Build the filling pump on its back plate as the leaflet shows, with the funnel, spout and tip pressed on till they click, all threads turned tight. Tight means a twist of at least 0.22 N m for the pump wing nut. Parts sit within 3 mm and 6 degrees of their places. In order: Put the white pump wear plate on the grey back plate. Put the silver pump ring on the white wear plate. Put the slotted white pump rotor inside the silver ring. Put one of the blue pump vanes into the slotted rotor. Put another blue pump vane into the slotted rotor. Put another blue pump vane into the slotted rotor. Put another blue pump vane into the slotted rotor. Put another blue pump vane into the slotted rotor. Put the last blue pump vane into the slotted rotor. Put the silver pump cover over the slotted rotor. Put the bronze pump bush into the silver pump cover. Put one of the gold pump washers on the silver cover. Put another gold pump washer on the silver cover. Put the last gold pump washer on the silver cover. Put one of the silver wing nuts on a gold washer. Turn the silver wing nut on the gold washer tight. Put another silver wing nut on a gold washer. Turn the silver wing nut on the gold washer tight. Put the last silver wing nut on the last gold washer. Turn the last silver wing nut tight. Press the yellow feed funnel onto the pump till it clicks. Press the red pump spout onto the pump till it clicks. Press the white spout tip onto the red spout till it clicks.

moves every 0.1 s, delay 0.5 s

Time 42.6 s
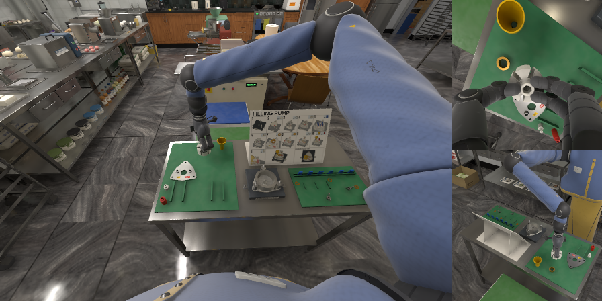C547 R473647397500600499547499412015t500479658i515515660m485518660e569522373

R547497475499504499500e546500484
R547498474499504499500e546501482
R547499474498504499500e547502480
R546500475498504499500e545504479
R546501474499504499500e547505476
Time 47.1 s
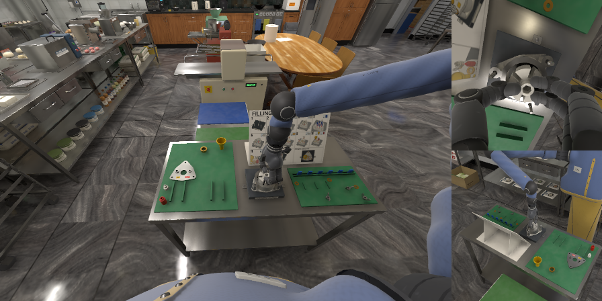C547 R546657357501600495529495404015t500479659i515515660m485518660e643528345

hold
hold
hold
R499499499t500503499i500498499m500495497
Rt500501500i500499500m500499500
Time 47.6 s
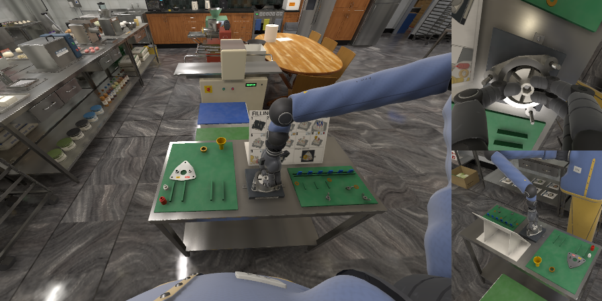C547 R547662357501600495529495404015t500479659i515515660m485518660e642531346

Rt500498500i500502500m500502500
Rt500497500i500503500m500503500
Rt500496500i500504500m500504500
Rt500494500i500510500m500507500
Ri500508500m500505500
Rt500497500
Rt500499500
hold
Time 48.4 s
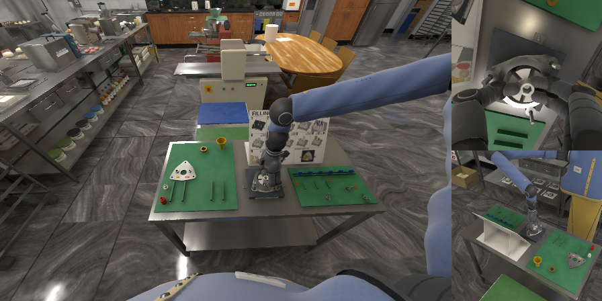C547 R547662358501600495529495404019t500477659i515516660m485520661e642531346

R499496499
R499490499
R499483499t500501500
R499477499t500502500
R498475498
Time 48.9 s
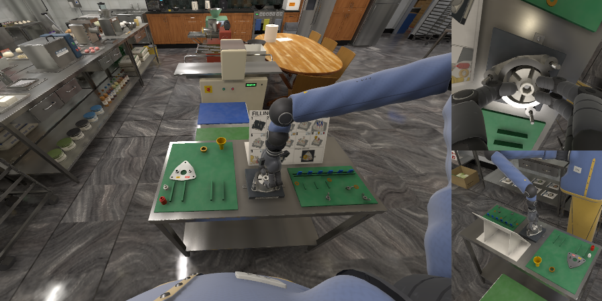C547 R547662358501600495529495404032t500471658i515525660m485526661e642531346

R498477498e501486495
R499482499500500499500
R499487500
R499492499
R499496499
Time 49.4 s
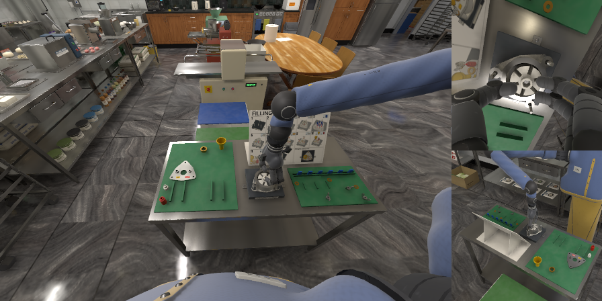C547 R547654358501600495529495404031t500472659i515525660m485526661e643527344

hold
hold
Rt500498503i500503502m500502502
Rt500486512i500516512m500516512
Rt500462520i500540519m500540519
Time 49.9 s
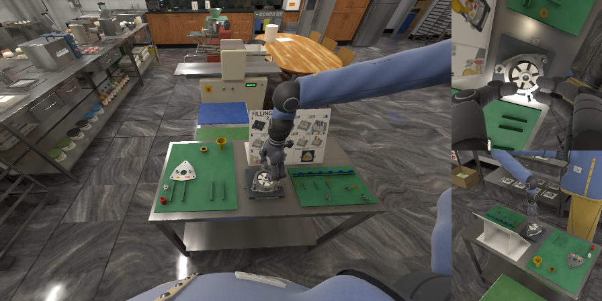C547 R547647357502600495529495404030t500473659i515525660m485526661e643522343

Rt500447515i500549515m500550515
Rt500457506i500542505m500542505
Rt500474499i500523500
Rt500487497i500515498m500514498
hold
Ri500504499
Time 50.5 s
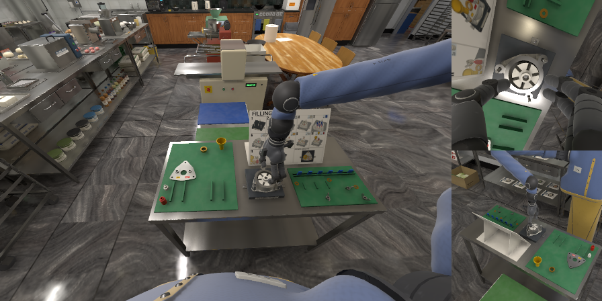C547 R547647358502600495529495404084t500447676i515553677m485553678e643522343

R500496500500501500500t500508500i500491500m500490500
R503491501500502500500t500512500i500488500m500488500
R511489503500506500500t500512499i500489499m500490499
R520490505500511500500t500509499i500490499m500490499
R530493509500518500500t500506500i500489500m500489500e529502474
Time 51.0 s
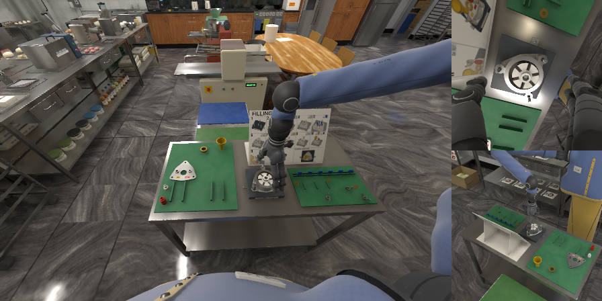C547 R547647358502600495529495404152t500409677i515591678m485590678e643522343

R539497512500525500500t500505500i500488500m500488500e533507469
R544502514499529500500t500506500i500488500m500488500e534510467
R545506515498531500500t500507500i500488500m500489500
R544510515499531499500t500508500i500488500m500488500
R542514513499529498500t500508500i500488500m500488500
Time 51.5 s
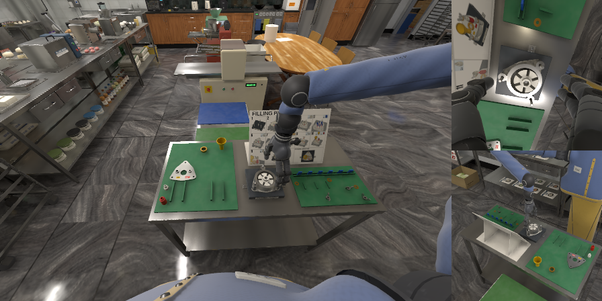C547 R553644360501600495517495402127t500424676i515574678m485574678e649521338

R538516511499525499500t500509500i500488500m500488500
R532518510499520499500t500509500i500488500m500488500e514513484
R523518507500513499500t500509500i500488500m500488500
R514517505500508499500t500509500i500488500m500488500
R508515502500504499500t500510500i500488500m500488500
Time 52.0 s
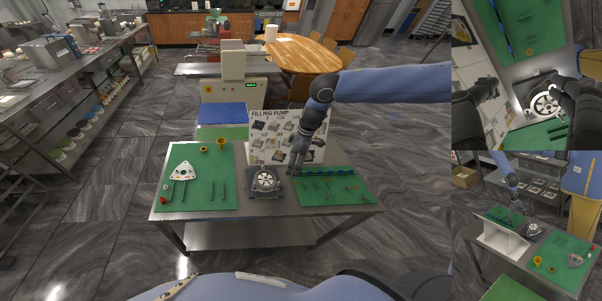C547 R577647368497600493461492408099t500434677i515555678m485556678e665526321

R503511501t500512500i500488500m500488500
R501506499t500512500i500488500m500488500
R499501499501500500500t500512500i500488500m500488500
Rt500512500i500495500m500494500
Rt500512500i500495500m500495500
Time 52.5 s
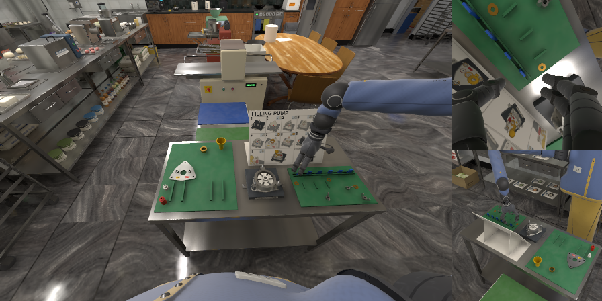C547 R591658373496600491436491423067t500448677i515537678m485538678e671533314

R499498499t500513500
Rt500503499i500496499m500496499
Rt500512495i500489496m500489496
Rt500503499i500498499m500498499
Rt500512497i500493498m500493498
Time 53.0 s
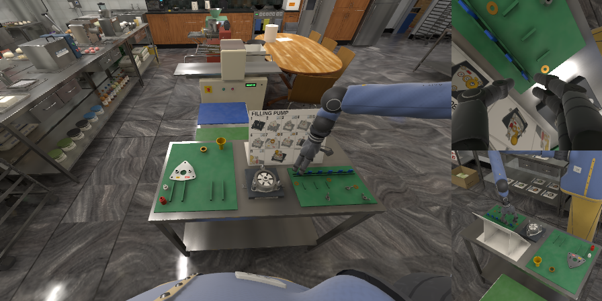C547 R592661373496600492436491424033t500467677i515523678m485522678e671535314

Rt500517494i500489496m500489496
Rt500498501i500503501m500503501
Rt500491504i500509503m500509503
hold
hold
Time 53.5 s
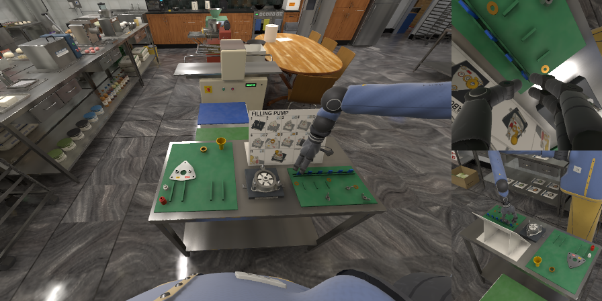C547 R592660373496600492436491423013t500480674i515515676m485515676e671535314

hold
R502493499
R507488499m500501500
R516489500
R525494501e511501483
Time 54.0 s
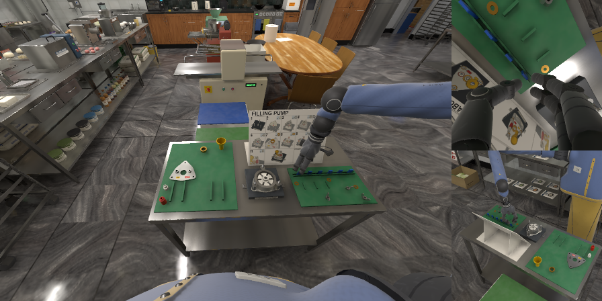C547 R592660373496600492436491423017t500479676i515519678m485518678e671535314

R526500501500499501500e509501484
R521505501
R513507500
R506507500
hold
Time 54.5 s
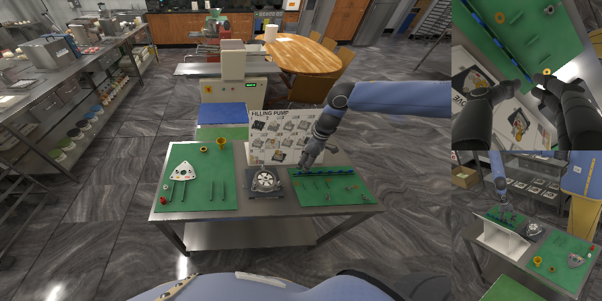C547 R598657374496600492436491423019t500478676i515519678m485520678e674534310

hold
hold
hold
hold
R498504499500501499500
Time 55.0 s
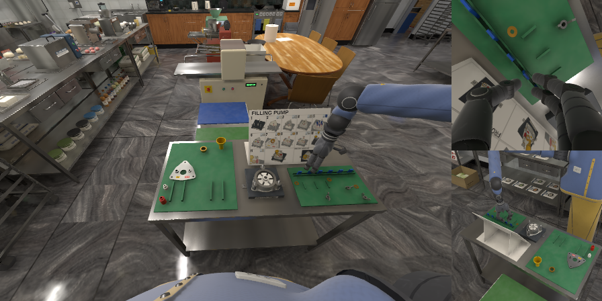C547 R606660374495600492437490423019t500478676i515519678m485520678e677535305

R498510499500501498500
R498511500
R499510500500501499500
R499508499
R499505498
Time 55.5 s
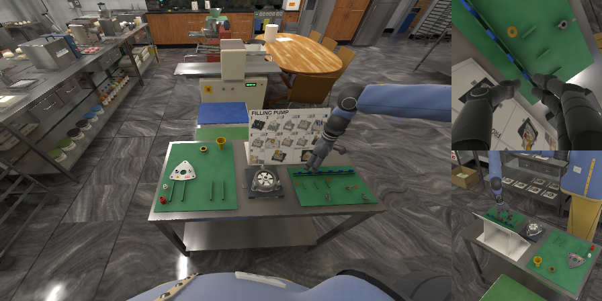C547 R606660374495600492437491423019t500478676i515519678m485520678e677535305

R499502499
hold
hold
Rt500503500i500497500m500496500
Rt500504500i500496500m500495500
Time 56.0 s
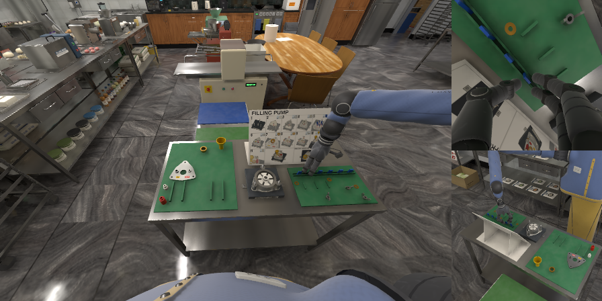C547 R606666375497600492435492424019t500478676i515519678m485520678e675537308

Rt500504500i500496500
Rt500504500i500496500m500495500
Rt500504500i500496500m500495500
Rt500504500i500496500m500495500
Rt500504500i500496500m500495500
Rt500504500i500496500m500495500
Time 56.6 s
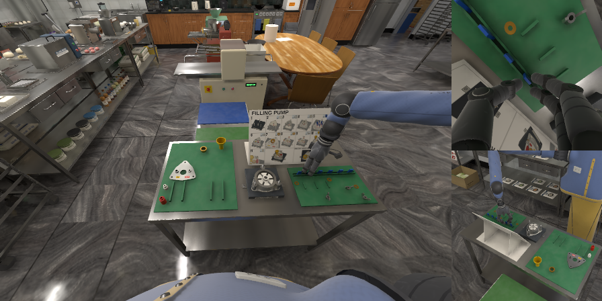C547 R606667375497600492435492424013t500481676i515517678m485517678e675538308

R499498498t500504500i500495500
R499495498t500504500i500499500
R499491499t500502499i500498499m500499499
R499488499t500504497i500496497m500497498
R499487499i500495497
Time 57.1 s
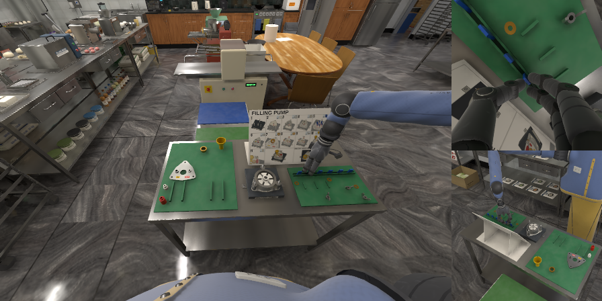C547 R606667375497600492435492424001t500487676i515511678m485510678e675538308

R499489499t500504498i500494498m500497499
R499492499
R499495499
hold
hold
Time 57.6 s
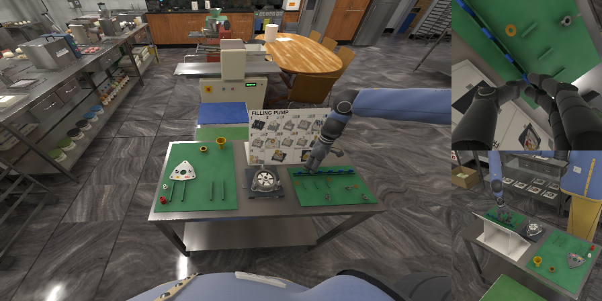C547 R606663374497600492435492424000t500490676i515510678m485506677e676537307

R497492498
R495485497500499500500e500494499
R488479495500496500500e499491501
R480476493500493500500e497490504
R470475489500489500500e493489509
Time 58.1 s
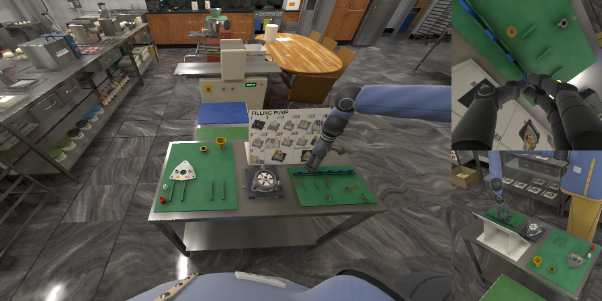C547 R606661375497600492435492424000t500490676i515510678m485504677e676536306

R464477487500485500500e489488514
R460481486500483499500e486487519
R460485485499482499500e484489522
R461488485499482500500e482490522
R462491486499482500500e479482523
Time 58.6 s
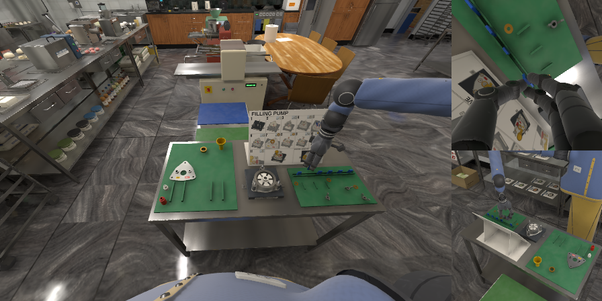C547 R600653372497600492442492419000t500490676i515510678m485504677e675533307

R461493486500481500500e474476525
R461494486499482500500e474481525
R461496485499482500500e474490525
R462498485499482500500e474495525
R462500485499482500500e472496526
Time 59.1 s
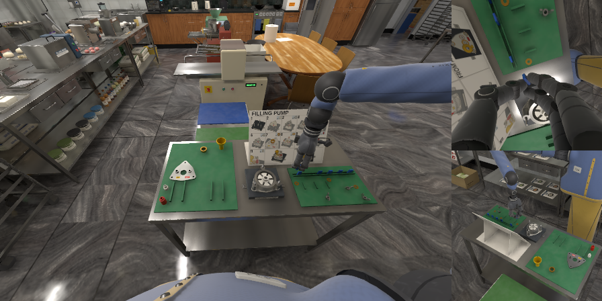C547 R579644365501600492471492405000t500490676i515510678m485504677e667525318

R461503485499483501500e470498526
R464506487499485501500
R468509488499487500500
R475513490499491500500
R483514493499495500500
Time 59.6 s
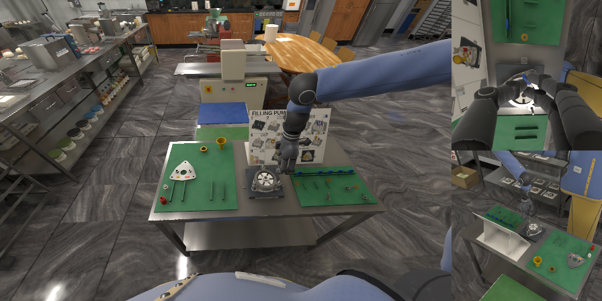C547 R559643357505600492506492401000t500490676i515510678m485504677e651515334

R491512496500497501500
R496508498
R498503498
hold
R498499499
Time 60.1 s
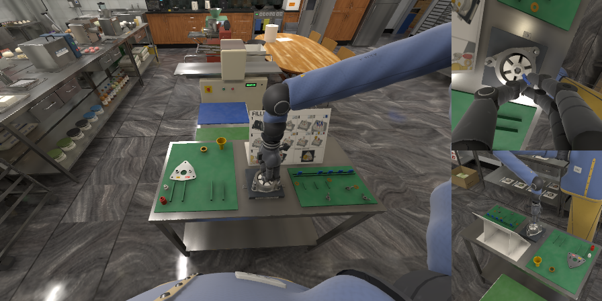C547 R543648351507599491529490405000t500490676i515510678m485504677e634516348

R499499499
hold
hold
hold
R499501499
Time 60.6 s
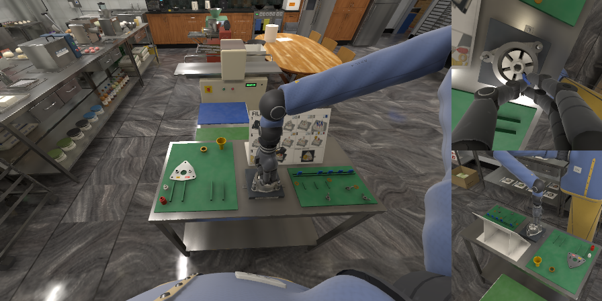C547 R541652351506599492531490405000t500490676i515510678m485504677e631519351

R499504499
R499505499
R499503499
R499502499
R499502499e500502500
R499502498e502499499
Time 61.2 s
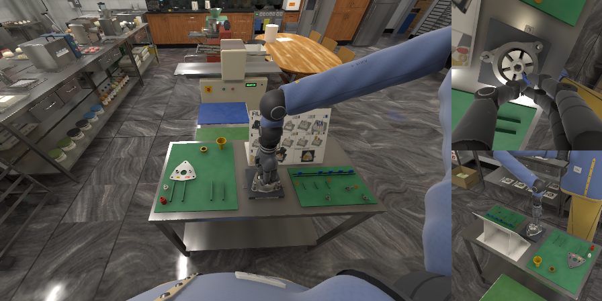C547 R541652351506599492531490405000t500490676i515510678m485504677e632520351

Re501501499
hold
hold
hold
R499502499
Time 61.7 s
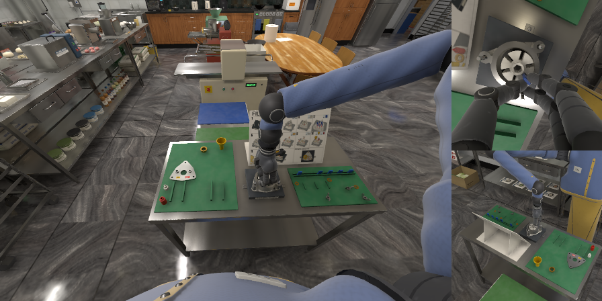C547 R541655351506599492531490405000t500490676i515510678m485504677e631521351

R499505499t500503499i500496498
R499504499t500501500i500499500m500499500
Rt500499500i500501500m500501500
Rt500498500i500502500m500503500
Rt500497500i500503500m500504500
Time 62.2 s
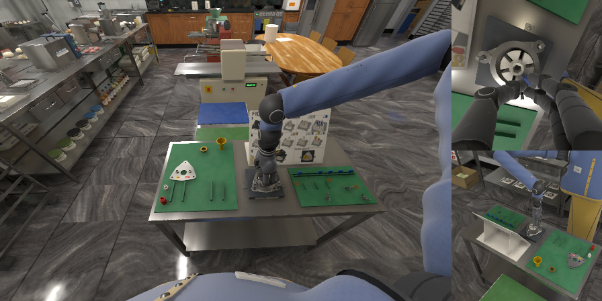C547 R541655351506599492531490405000t500490676i515510678m485504677e631521352

Rt500496500i500504500m500505500
Rt500495500i500505500m500508501
Rm500508501
hold
hold
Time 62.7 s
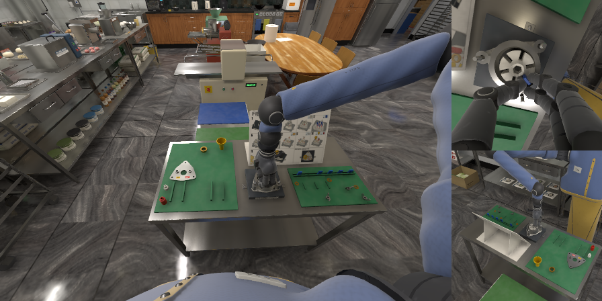C547 R541657351506599492531490405000t500488676i515511678m485506677e631522352

R499498499t500496501i500504500m500505501
R499492499
R501486500500501500500
R507480502500503500500m500502500
R514476505500506500500
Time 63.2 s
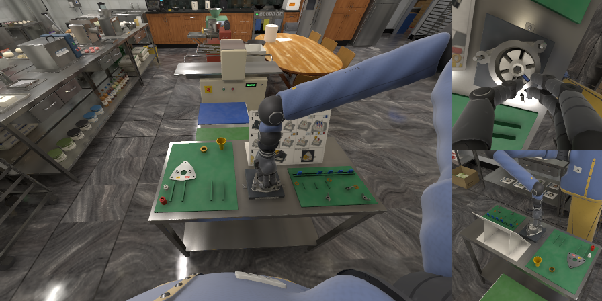C547 R541657351506599492531490405011t500482676i515516678m485515678e631522352

R526478511501513500500e533490473
R537484515501520500500e539496467
R544490518501526500500e544504463
R546496520501528500500e543510463
R546502520501528500500e540513464
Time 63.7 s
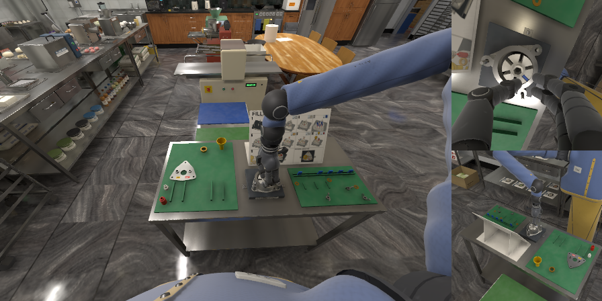C547 R544651352506599492527490404018t500479677i515520678m485520678e634519349

R545506520501529500500e534515467
R543510519501528500500e529516470
R541513517500525500500
R535515515500520500500
R528517512501516499500
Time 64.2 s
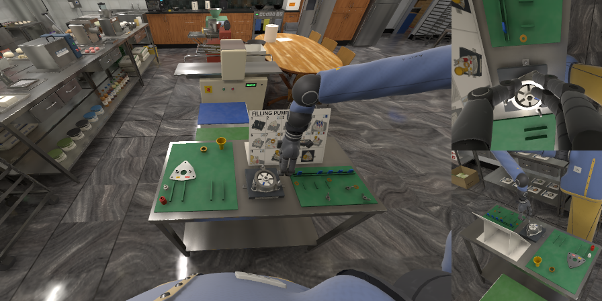C547 R565645362501600491485492402019t500479677i515520678m485520678e654518332

R520518508501510499500
R512516505500505499500
R506513502500502500500
R501508500501501500500e500503500
R500503499
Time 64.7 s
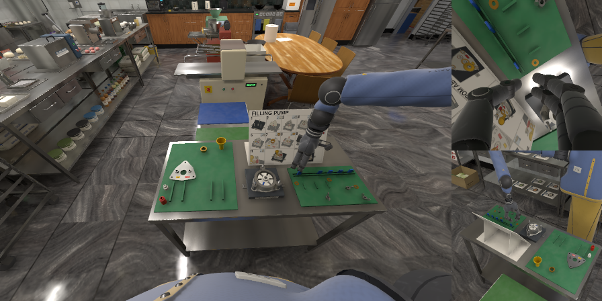C547 R587652372496600491442491419019t500479677i515520678m485520678e668526316

R499499499
hold
hold
hold
R499504499
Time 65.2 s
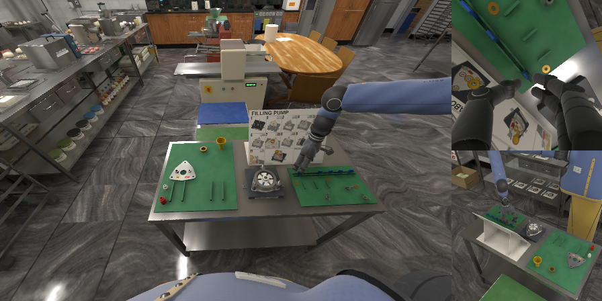C547 R593660374496600492436491424019t500479677i515520678m485520678e670531315

R499509499500501500500
R500512499
R500511499
R499508498
R498505498
hold
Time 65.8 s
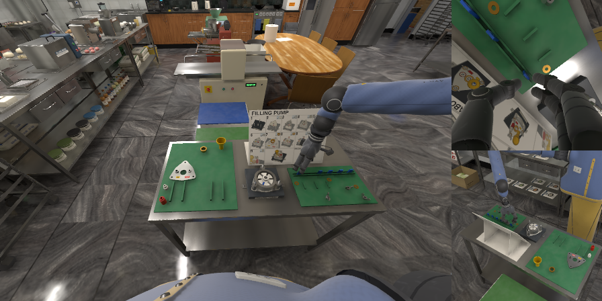C547 R593661374496600492436491424019t500479677i515520678m485520678e670531315

R499500499
Rt500505500i500496500m500495500
Rt500506500i500495500
Rt500506500i500495500m500495500
Rt500506500i500495500m500494500
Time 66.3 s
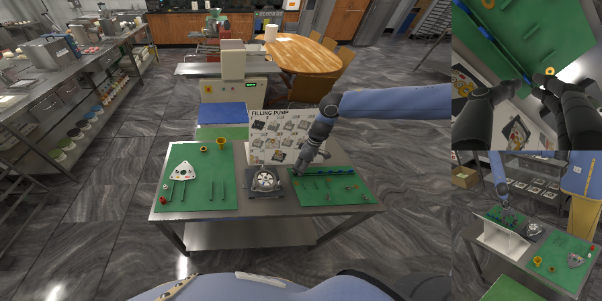C547 R593667374496600492435491424019t500479677i515520678m485520678e670534316

Rt500506500i500495500m500495500
Rt500506500i500495500m500494500
R499498499i500495500m500494500
R499494499t500501500i500499500m500499500
R499491499t500504498i500497498m500499499
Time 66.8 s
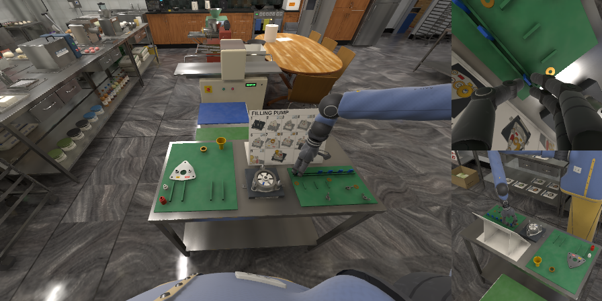C547 R593667374496600492435491424009t500484677i515516678m485516678e670534316

R499488499t500507497i500495498m500497498
R499487499t500506497i500495498m500497498
R499489499t500506498i500494498m500497499
R499492499
R499495499t500505498
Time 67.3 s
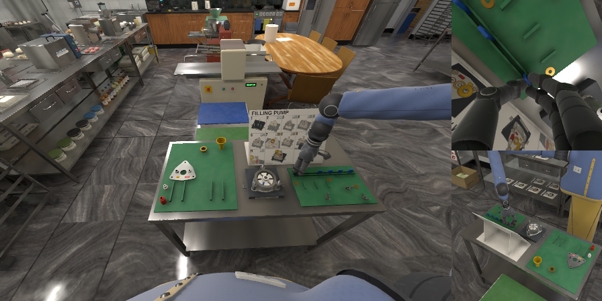C547 R593666374496600492435491424000t500490677i515512679m485508678e670534316

Ri500493497
hold
hold
R497492499500501500500
R495486499500502500500e501493498
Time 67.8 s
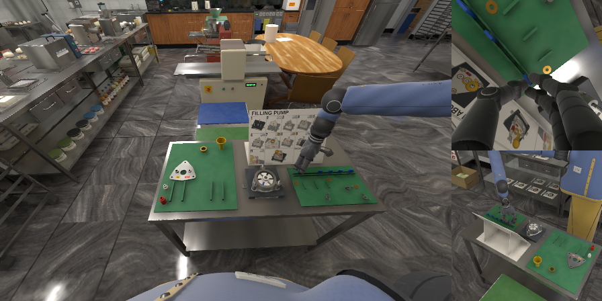C547 R593661374496600492435491424000t500492677i515512678m485506677e671532314

R488481497501505500500
R478479495500510500500
R468479493499518500500
R459481492499526500500e489495514
R454486491499531501500e487496516
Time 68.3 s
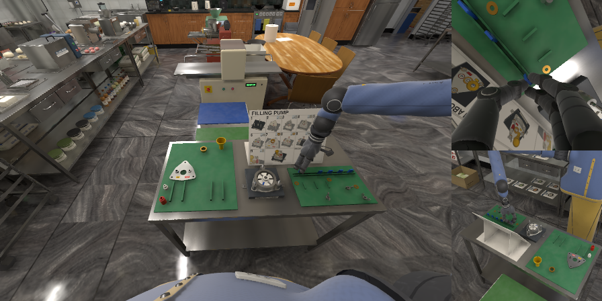C547 R593660374495600492435491425000t500492677i515511678m485506677e671532314

R451489491499533502500e486498517
R451493490499533502500
R453496491498532502500
R457500491498529502500
R462503493498524502500e485506518
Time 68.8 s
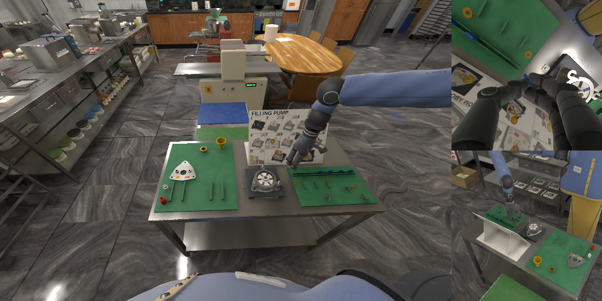C547 R579650372494600494417491445000t500492677i515511678m485506677e667527318

R470505494498517502500e488505514
R478506495499512501500e493507510
R487506496500507501500e496507505
R493505498
R497503498
